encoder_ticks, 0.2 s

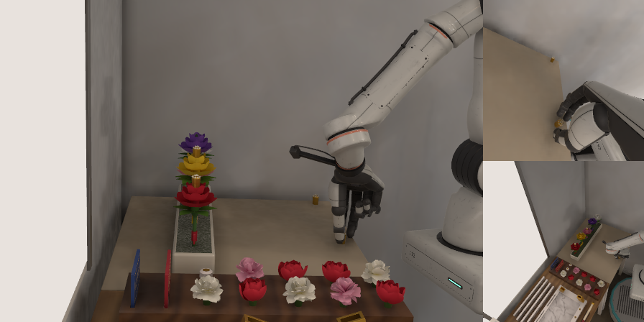R joints 5 -1 139 -55 81 122, 320 -145 30, 0 0 -100, -67 -74 0, 28, tips 21 42 176, 33 91 178, 9 91 178, -14 57 94, -30 55 85. Torso joints 430. Base. Camera 1030 1157 553, -32 -92 -24, -95 31 5
2109,2042,3634,1427,2975,3436,28,21,42,176,33,91,178,9,91,178,-14,57,94,-30,55,85,430,0,0,2048

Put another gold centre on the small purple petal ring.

2111,2043,3635,1428,2970,3439,28,21,42,176,33,91,178,9,91,178,-14,57,93,-30,55,85,430,0,0,2048
